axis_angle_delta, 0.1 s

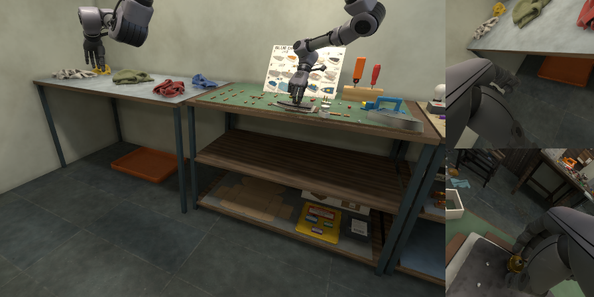R 170 -385 836, 1 1 -100, -49 87 0, 30, tips 15 25 124, 22 69 125, 5 69 125, -11 40 66, -27 38 59. L 592 425 985, 0 0 -100, -100 0 0, 96, tips 15 12 123, 26 -105 124, 5 -106 125, -16 -106 122, -40 -102 103. Base. Camera -694 491 1141, 80 -43 -43, -47 -88 1

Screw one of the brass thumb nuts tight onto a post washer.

right position: 0.0 0.0 -0.1; rotation: -0.32 0.87 0.37 0.9; gripper: 3.0; thumb: 0.0 0.1 0.0; index: 0.0 0.0 0.0; middle: 0.0 0.0 0.0; ring: 0.0 0.0 0.0; little: 0.0 0.0 0.0
left position: 0.0 0.0 0.0; rotation: -0.90 0.15 -0.40 0.1
